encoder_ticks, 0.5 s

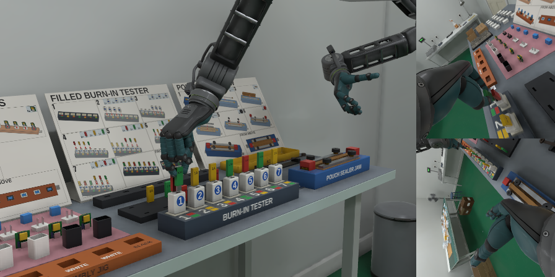R joints -53 16 -16 126 63 -88 18, -13 -20 257, -84 54 2, 38 62 -68, 96, tips 15 -12 123, 21 106 124, 4 106 125, -13 107 122. L joints -5 85 -52 104 16 -56 132, 296 585 135, -1 1 -100, -36 -93 -1, 5, tips 15 -33 124, 16 -61 125, 6 -45 63, -10 -43 56. Torso joints 593. Base. Camera -150 1523 391, 37 -91 -18, -93 -37 0
1448,2228,1866,3482,2760,1049,2257,96,15,-12,123,21,106,124,4,106,125,-13,107,122,1993,3020,1456,3236,2231,1415,3549,5,15,-33,124,16,-61,125,6,-45,63,-10,-43,56,593,0,0,2048

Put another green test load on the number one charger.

1448,2227,1866,3482,2760,1049,2257,96,15,-12,123,21,106,124,4,106,125,-13,107,122,2002,2995,1461,3218,2236,1399,3527,1,16,-48,120,18,-47,120,6,-45,63,-10,-43,56,593,0,0,2048
